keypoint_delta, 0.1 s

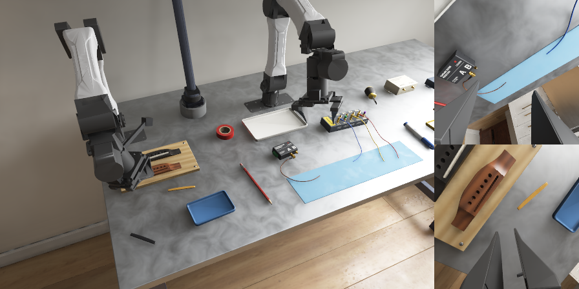R -192 620 549, 28 96 6, 92 -25 -30, 22. L 314 576 725, 12 93 -36, 88 -27 -39, 75. Camera 699, 0 68 73, 100 0 0

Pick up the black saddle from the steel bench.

R500502476497502483500500505 L500500500
